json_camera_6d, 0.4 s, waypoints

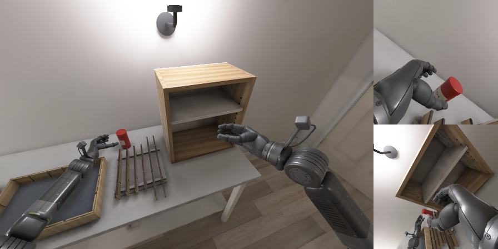R 117 26 452, -97 -9 22, 24 -39 89, 44, tips 15 17 124, 20 76 125, 4 76 125, -13 77 122, -27 79 110. L -432 89 780, 55 -25 79, 82 36 -45, 84, tips 15 2 124, 21 -96 126, 4 -96 125, -13 -96 122, -27 -96 106. Base. Head 0 38. Camera 641, 0 -79 -62
{"right": {"position": [0.117, 0.026, 0.452], "rotation": [-0.003, -0.918, -0.397, 0.243, -0.386, 0.890], "gripper": 0.044, "thumb": [0.015, 0.017, 0.124], "index": [0.020, 0.076, 0.125], "middle": [0.004, 0.076, 0.125], "ring": [-0.013, 0.077, 0.122], "little": [-0.027, 0.079, 0.110]}, "left": {"position": [-0.432, 0.089, 0.780], "rotation": [0.168, -0.899, -0.405, 0.816, 0.357, -0.454], "gripper": 0.084, "thumb": [0.015, 0.002, 0.124], "index": [0.021, -0.096, 0.126], "middle": [0.004, -0.096, 0.125], "ring": [-0.013, -0.096, 0.122], "little": [-0.027, -0.096, 0.106]}, "base": [0.000, 0.000, 0.000], "head": [0.000, 0.664]}

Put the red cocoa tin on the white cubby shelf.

{"right": {"position": [0.118, 0.025, 0.454], "rotation": [-0.003, -0.918, -0.397, 0.243, -0.386, 0.890], "gripper": 0.044, "thumb": [0.015, 0.018, 0.124], "index": [0.021, 0.077, 0.126], "middle": [0.004, 0.076, 0.125], "ring": [-0.012, 0.077, 0.122], "little": [-0.027, 0.079, 0.110]}, "left": {"position": [-0.379, 0.065, 0.853], "rotation": [0.166, -0.900, -0.402, 0.822, 0.352, -0.449], "gripper": 0.083, "thumb": [0.015, 0.002, 0.124], "index": [0.021, -0.096, 0.126], "middle": [0.003, -0.097, 0.125], "ring": [-0.013, -0.097, 0.121], "little": [-0.027, -0.097, 0.106]}, "base": [0.000, 0.000, 0.000], "head": [0.001, 0.663]}
